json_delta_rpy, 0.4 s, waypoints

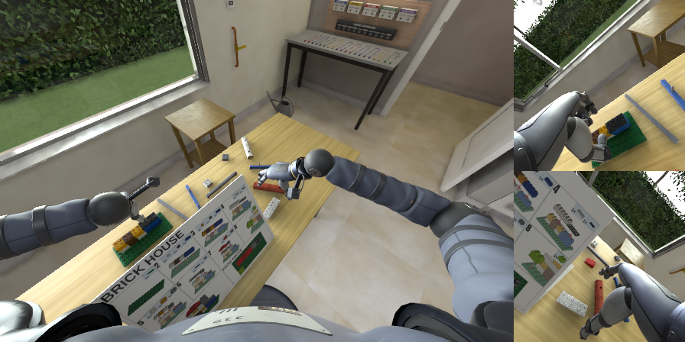R 474 -62 152, 0 0 -100, 54 84 0, 96, tips 15 -12 123, 23 106 124, 6 106 125, -10 40 66, -22 39 59. L 385 389 145, 0 0 -100, -65 -76 0, 26, tips 16 -18 106, 16 -76 108, 6 -44 74, -10 -40 66, -22 -39 59. Base. Head 0 52. Camera 126 0 697, 62 0 -78, 0 -100 0

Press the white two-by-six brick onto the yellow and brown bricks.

{"right": {"position": {"x": 0.3, "y": -0.3, "z": -20.5}, "rotation": {"roll": 0.1, "pitch": 0.1, "yaw": -0.1}, "grip": 0.81, "thumb": {"thumb_x": 0.0, "thumb_y": 12.0, "thumb_z": 1.0}, "index": {"index_x": 1.0, "index_y": -15.9, "index_z": 1.5}, "middle": {"middle_x": 0.0, "middle_y": -12.0, "middle_z": 0.0}, "little": {"little_x": 0.2, "little_y": 0.1, "little_z": 0.0}}, "left": {"position": {"x": 0.1, "y": 0.0, "z": 0.1}, "grip": 0.28, "thumb": {"thumb_x": -0.1, "thumb_y": 0.0, "thumb_z": 0.0}, "index": {"index_x": -0.3, "index_y": 0.0, "index_z": -0.1}, "middle": {"middle_x": 0.0, "middle_y": 0.1, "middle_z": -0.2}, "ring": {"ring_x": -0.1, "ring_y": -0.2, "ring_z": -0.6}, "little": {"little_x": 0.2, "little_y": 0.0, "little_z": 0.1}}}
